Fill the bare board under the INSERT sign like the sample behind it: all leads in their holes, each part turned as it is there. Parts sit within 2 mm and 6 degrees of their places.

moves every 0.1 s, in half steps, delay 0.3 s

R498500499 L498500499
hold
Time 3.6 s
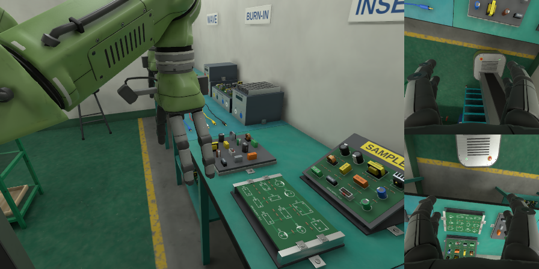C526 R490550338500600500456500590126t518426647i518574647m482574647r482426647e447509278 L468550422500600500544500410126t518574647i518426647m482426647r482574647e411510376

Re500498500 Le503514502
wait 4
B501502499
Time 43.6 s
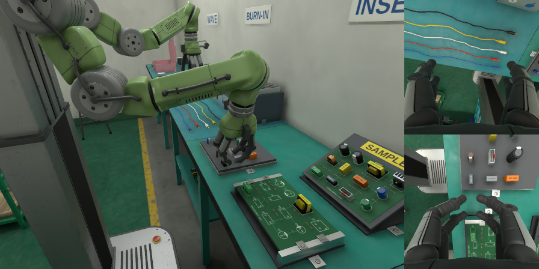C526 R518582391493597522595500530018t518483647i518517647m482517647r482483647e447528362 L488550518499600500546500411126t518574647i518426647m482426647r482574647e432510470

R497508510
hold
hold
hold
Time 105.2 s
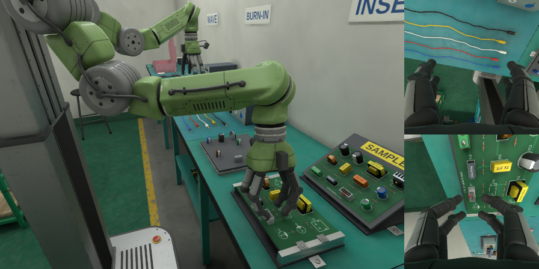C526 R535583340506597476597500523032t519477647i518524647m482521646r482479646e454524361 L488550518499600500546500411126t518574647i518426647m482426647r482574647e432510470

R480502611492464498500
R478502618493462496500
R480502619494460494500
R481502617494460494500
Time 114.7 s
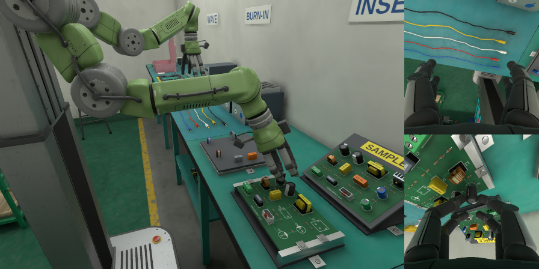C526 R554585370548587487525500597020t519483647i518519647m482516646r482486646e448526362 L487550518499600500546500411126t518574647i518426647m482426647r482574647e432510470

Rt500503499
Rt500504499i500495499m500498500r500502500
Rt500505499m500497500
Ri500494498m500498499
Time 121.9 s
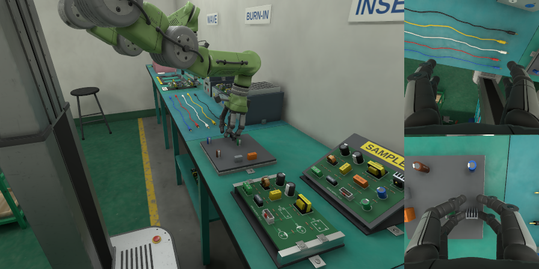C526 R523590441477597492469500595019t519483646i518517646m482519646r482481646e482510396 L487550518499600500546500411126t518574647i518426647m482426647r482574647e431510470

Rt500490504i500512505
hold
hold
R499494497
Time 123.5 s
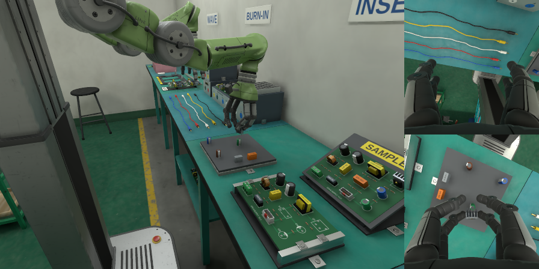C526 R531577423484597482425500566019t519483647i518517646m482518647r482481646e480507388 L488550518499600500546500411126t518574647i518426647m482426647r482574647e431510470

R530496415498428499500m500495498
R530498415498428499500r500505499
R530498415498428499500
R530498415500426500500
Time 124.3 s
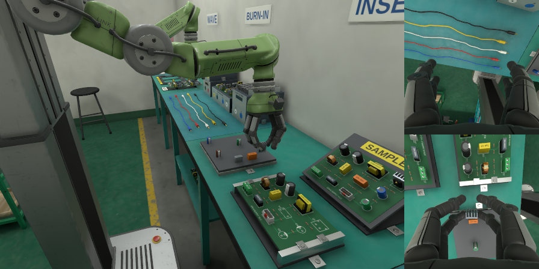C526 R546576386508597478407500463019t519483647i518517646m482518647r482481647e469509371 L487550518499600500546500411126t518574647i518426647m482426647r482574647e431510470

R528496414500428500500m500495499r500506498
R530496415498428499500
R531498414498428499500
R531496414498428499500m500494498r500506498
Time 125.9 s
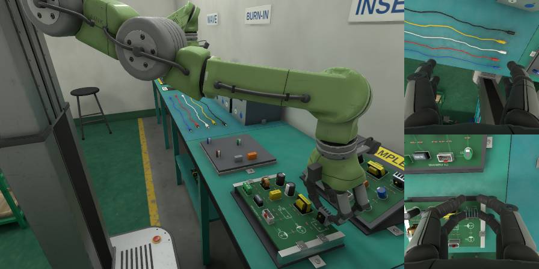C526 R566585336523597507530500404019t519483647i518517646m482518647r482482646e479506352 L488550518500600500546500411126t518574647i518426647m482426647r482574647e431510470

hold
hold
hold
Rm500493497r500508499
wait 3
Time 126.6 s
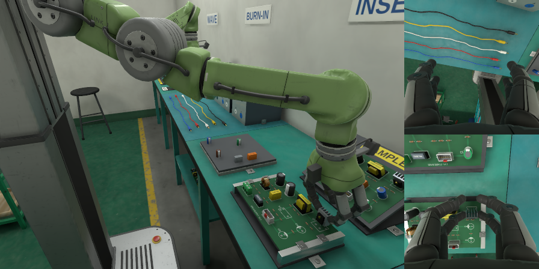C526 R567585336523597507529500404019t519483647i518517646m482518647r482482646e479506352 L488550518499600500546500411126t518574647i518426647m482426647r482574647e431510470

hold
R496500502r500508497
Rm500492498
hold
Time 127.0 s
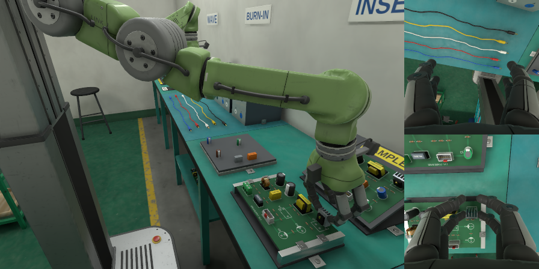C526 R567585336523597507529500404019t519483647i518517646m482518646r482482647e479506352 L488550518499600500546500411126t518574647i518426647m482426647r482574647e431510470

Rr500508497
hold
hold
hold
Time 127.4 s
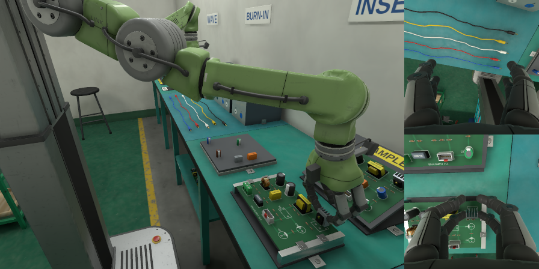C526 R566585337523597507529500404019t519483647i518517646m482518647r482482647e479506352 L488550518499600500546500411126t518574647i518426647m482426647r482574647e431510470

Rm500491497
Rr500508497
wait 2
R498498499500498500500
R498500499500496500500
R497502501
R497504501
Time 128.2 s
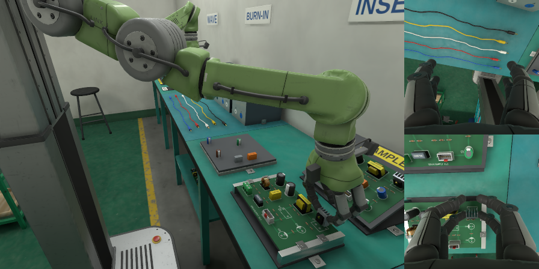C526 R566585337523597507530500405019t519483647i518517646m482518647r482482647e479506352 L488550518499600500546500411126t518574647i518426647m482426647r482574647e431510470

R497504501m500490497
R498504499
R498506499
R497506501
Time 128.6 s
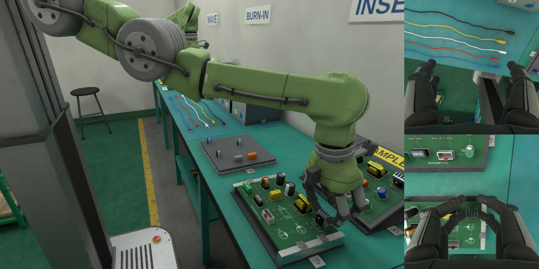C526 R566586337523597507531500405019t519483647i518517646m482518647r482482647e479506352 L488550518499600500546500411126t518574647i518426647m482426647r482574647e431510470

Re500508500
hold
hold
hold
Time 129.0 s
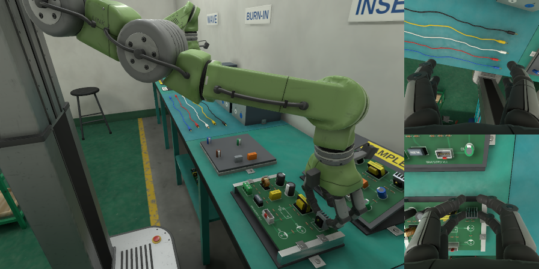C526 R566587337523597508531500405019t519483647i518517646m482518647r482482647e480507352 L488550518500600500546500411126t518574647i518426647m482426647r482574647e431510470

hold
Rt500494500i500506500m500496497r500503497
Rm500497497r500502497
Rt500496500m500498497r500501498
Rm500499498r500501499
R498498499m500500499r500500499
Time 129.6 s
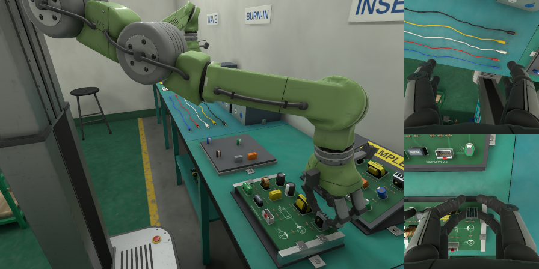C526 R566588337523597507531500405022t519481647i518518646m482518646r482482646e480508352 L488550518499600500546500411126t518574647i518426647m482426647r482574647e432510470

Rm500501500r500499500
Rm500501501
Rm500502501r500499501
Rm500503502r500498501
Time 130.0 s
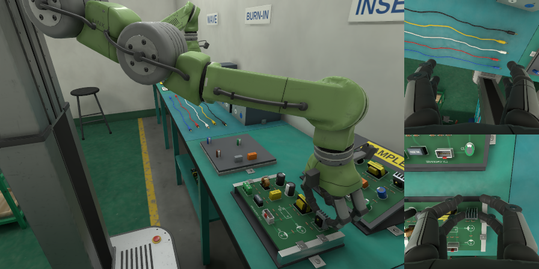C526 R566588337523597508531500405030t519477647i518523646m482519644r482480645e479508352 L488550518499600500546500411126t518574647i518426647m482426647r482574647e432510470

Rr500498501
Rm500502501r500498501
hold
hold
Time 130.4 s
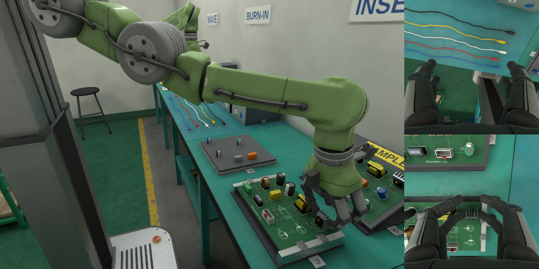C526 R566588337523597508531500405030t519477647i518523646m482522646r482478646e479508352 L488550518499600500546500411126t518574647i518426647m482426647r482574647e432510470

hold
R497494501
R497486501
R498474503
R496468511
R487474534
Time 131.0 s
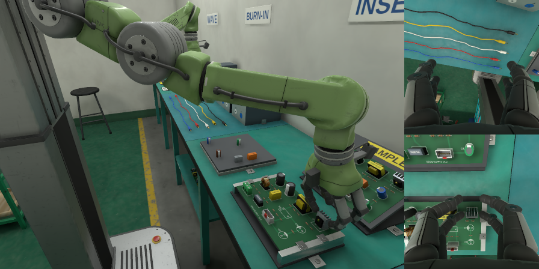C526 R566587337523597508531500405030t519477647i518523646m482523646r482477646e479508352 L488550518499600500546500411126t518574647i518426647m482426647r482574647e432510470

R479484558
R471494583
R466498599
R464502607
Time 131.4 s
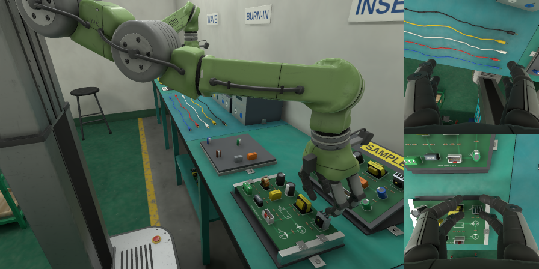C526 R564581344523597507531500405030t519477647i518523646m482523646r482477646e475507355 L488550518499600500546500411126t518574647i518426647m482426647r482574647e432510470

R465502608502502501500
R465502608
R465502605
R465504605
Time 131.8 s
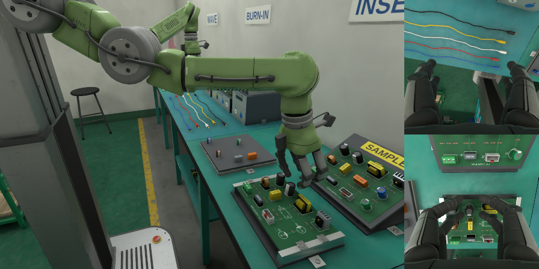C526 R557581366523597507530500405030t519477647i518523646m482523646r482477646e466510362 L487550518499600500546500411126t518574647i518426647m482426647r482574647e432510470

R465502605
R465504605
R468506600
R474510578
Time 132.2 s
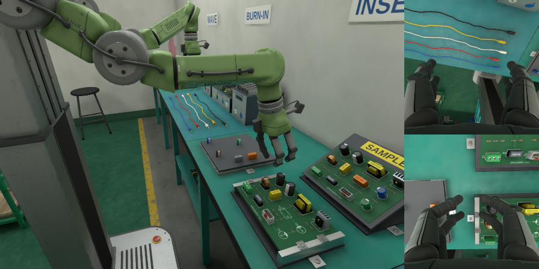C526 R549582389523597507530500405030t519477647i518523646m482523646r482477646e460511366 L488550518499600500546500411126t518574647i518426647m482426647r482574647e432510470

R481514554
R490514529
R497508510
hold
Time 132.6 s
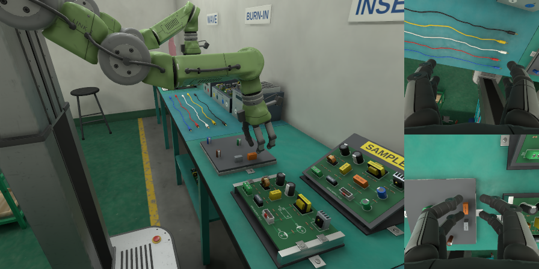C526 R544584406523597507530500405030t519477647i518523646m482523646r482477646e460512369 L487550518499600500546500411126t518574647i518426647m482426647r482574647e432510470

R498500496500502500500
hold
hold
hold
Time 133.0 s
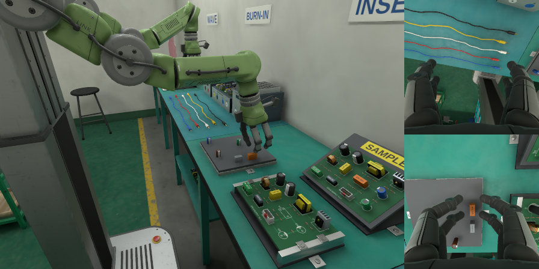C526 R543586408523597507530500405030t519477647i518523646m482523646r482477646e460512370 L488550518499600500546500411126t518574647i518426647m482426647r482574647e432510470

hold
hold
R499500497
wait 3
R498500499
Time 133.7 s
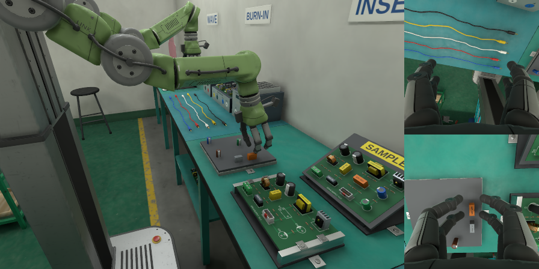C526 R543586408523597507529500404030t519477647i518523646m482523646r482477646e460512370 L487550518499600500546500411126t518574647i518426647m482426647r482574647e432510470

R500504500
R501512498
R501520498
R501522498
R498522499
R498516499
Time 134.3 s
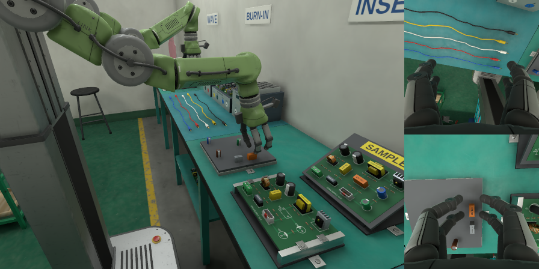C526 R543587408523597507529500404030t519477647i518523646m482523646r482477646e461513370 L487550518499600500546500411126t518574647i518426647m482426647r482574647e432510470

R498508499
hold
hold
hold
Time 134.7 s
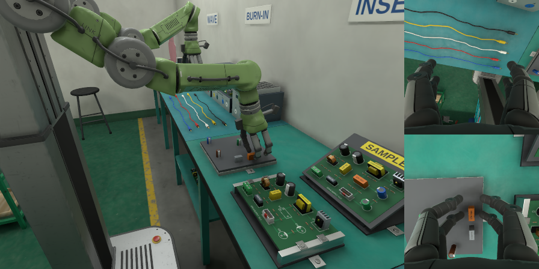C526 R543592408523597507529500404030t519477647i518523646m482523646r482477646e462514370 L488550518499600500546500411126t518574647i518426647m482426647r482574647e432510470

Rt500506500i500495500m500495500r500505500
Rt500511500i500489500m500489500r500511500
Rt500506498i500491497m500491497r500509497
Rt500501500i500499500m500499500r500501500
Rt500502501i500497501m500498501r500503501
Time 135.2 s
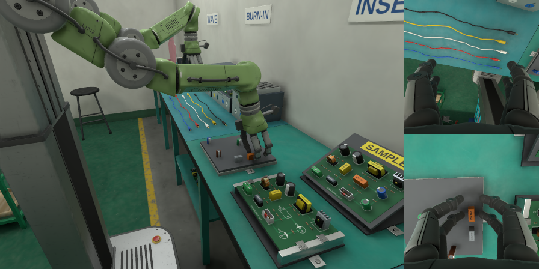C526 R544592408523597507529500404020t519483647i518519647m482518647r482482647e462514370 L487550518499600500546500411126t518574647i518426647m482426647r482574647e432510470

Rt500508498i500490497m500489497r500511497
Rt500519491i500474487m500474487r500526487
Rt500522488i500469482m500468481r500532481
Rt500513493i500482490m500474486r500526486
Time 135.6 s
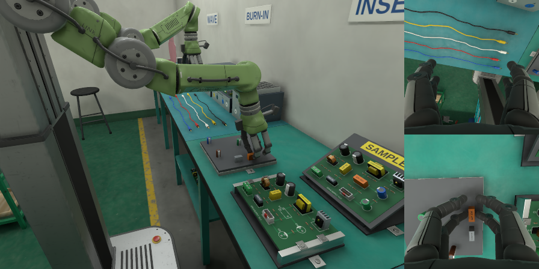C526 R544592408523597507529500404008t519488646i518512646m482513646r482487646e462514370 L487550518499600500546500411126t518574647i518426647m482426647r482574647e432510470

Rt500506497i500492496m500482492r500518492
Rt500499500i500501501m500492497r500508497
Rt500494502i500507503m500498500r500502500
Rr500503499
R498496499t500499501i500502501m500494498r500507498
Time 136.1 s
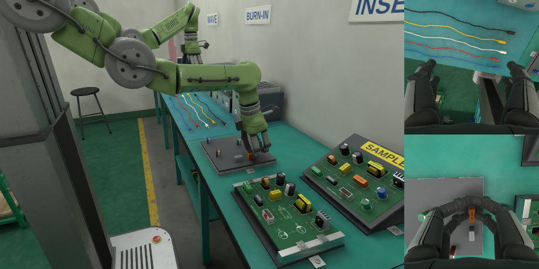C526 R544592408523597507529500404000t519493644i518505642m482512645r482488646e462514370 L487550518499600500546500411126t518574647i518426647m482426647r482574647e432510470

R498490499t500507497i500491496m500485494r500515494
R498476499t500514493i500482490m500477488r500523488
R498458499t500511495i500485492m500478489r500521489e497482498
R499448490500506500500t500505498i500493497m500483492r500516492
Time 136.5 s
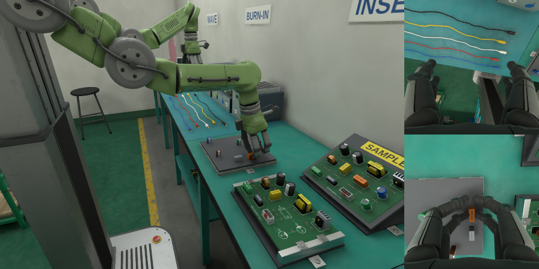C526 R544592408523597507529500404004t519489645i518509644m482513646r482488646e462514370 L488550518499600500546500411126t518574647i518426647m482426647r482574647e432510470

R498450476500514500500t500497501i500503502m500493498r500506498
R499464451500530500500t500495502i500507503m500497499r500502499
R502480424500552500500r500503499
R503492402500566500500t500499500i500501500m500494497r500507497
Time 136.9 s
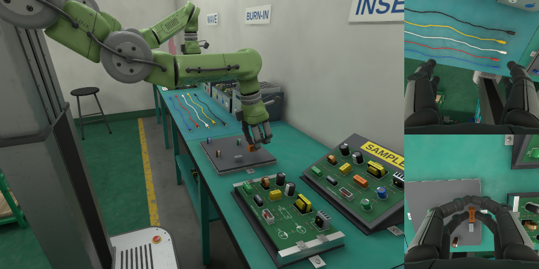C526 R544583407523597506526500404000t519493644i518505642m482512646r482488646e460511370 L487550518499600500546500411126t518574647i518426647m482426647r482574647e432510470

R504494393500572500500t500507497i500491496m500486494r500515494
R503496390499574502500t500513494i500482491m500478489r500522489
R506496389497574501500t500512494i500483491m500476488r500524488
R506496389498576499500t500507497i500490495m500481491r500519491
